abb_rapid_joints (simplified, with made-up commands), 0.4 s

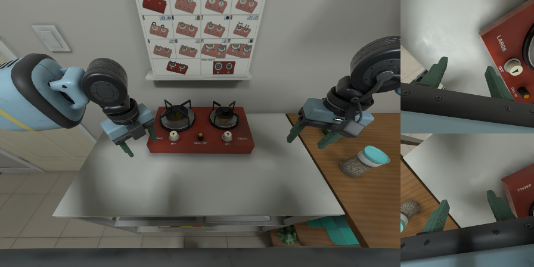R joints 143 62 -102 119 -80 91 -109, 451 -299 174, 0 -1 -100, 27 96 0, 70. L joints 125 44 -87 115 93 -93 -64, 466 179 135, 0 0 -100, 70 -72 0, 70. Torso joints 314. Base. Head 0 50. Camera 220 0 481, 64 0 -76, 0 -100 0
T_ROB_R: MoveAbsJ [142.8,62.5,-101.8,118.6,-79.7,90.9,-109.1], v10, fine, tool0;
T_ROB_R: g_MoveTo 70.3;
T_ROB_L: MoveAbsJ [124.7,43.8,-87.4,115.2,92.6,-92.9,-64.3], v10, fine, tool0;
T_ROB_L: g_MoveTo 70.2;
Set_torso [313.8];
Set_base [0.0,0.0,0.0];
Set_head [-0.1,49.9];

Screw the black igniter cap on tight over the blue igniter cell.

Stop;
